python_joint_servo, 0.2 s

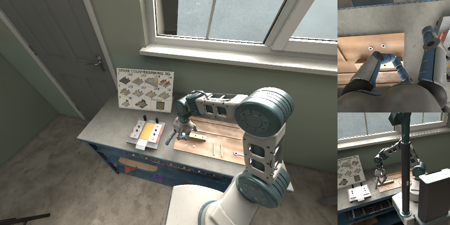R joints 35 -88 21 109 1 50 12, 417 199 80, 0 -1 -100, 75 66 0, 0, tips 0 -6 156, 98 0 156, 0 7 157, -98 0 156. Torso joints 575. Base. Camera 16 180 725, 65 16 -74, 24 -97 0
arm.servo_j([0.604, -1.536, 0.364, 1.908, 0.009, 0.876, 0.209])
arm.gripper.move(0.000)
arm.move_thumb(0.000, -0.006, 0.156)
arm.move_index(0.098, 0.000, 0.156)
arm.move_middle(0.000, 0.007, 0.157)
arm.move_ring(-0.098, 0.000, 0.156)
torso.move(0.575)
base.move(0.000, 0.000, 0.000)

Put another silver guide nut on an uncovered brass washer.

arm.servo_j([0.473, -1.454, 0.437, 1.762, -0.002, 0.944, 0.266])
arm.move_thumb(0.000, 0.015, 0.142)
arm.move_index(0.098, 0.000, 0.155)
arm.move_middle(0.000, -0.024, 0.133)
